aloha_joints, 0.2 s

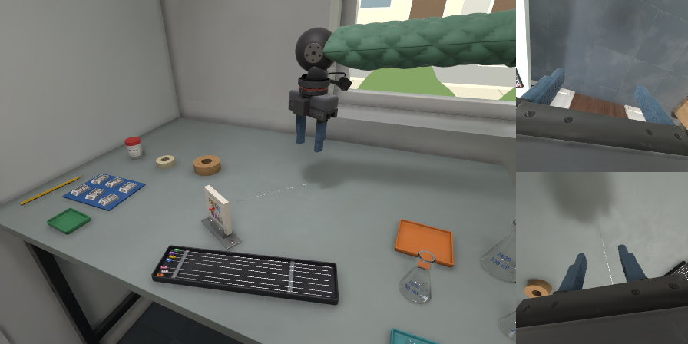R joints 114 72 -119 76 100 -85 -54, 774 -760 136, 1 2 -100, -83 55 0, 50. L joints 104 25 -85 101 104 -97 78, 713 -44 299, 0 0 -100, 0 100 0, 110. Torso joints 543. Camera 660 -105 435, 31 -81 -50, -94 -34 -3
[1.816, 0.430, -1.492, 1.759, 1.819, -1.701, 1.355, 1.00, 1.996, 1.248, -2.075, 1.330, 1.740, -1.487, -0.946, 0.45, 0.543]

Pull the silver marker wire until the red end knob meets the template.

[1.816, 0.430, -1.492, 1.759, 1.819, -1.701, 1.355, 1.00, 1.997, 1.249, -2.073, 1.329, 1.740, -1.490, -0.947, 0.45, 0.543]
